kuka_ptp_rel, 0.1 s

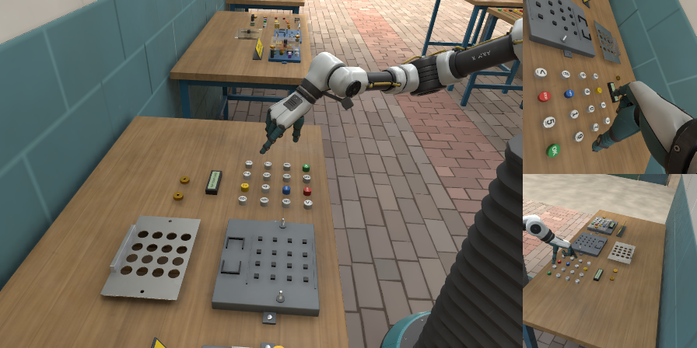R joints 5 55 101 46 -59 -7, 485 -498 104, 11 -22 -97, 97 24 6, 72, tips 15 -12 123, 15 106 124, 7 44 75, -10 40 66, -22 39 60. Torso joints 402. Base. Camera 914 244 608, -37 -73 -58, -90 44 2

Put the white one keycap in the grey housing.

PTP_REL {A1 0.89, A2 0.59, A3 -0.31, A4 3.05, A5 -1.32, A6 -0.04}
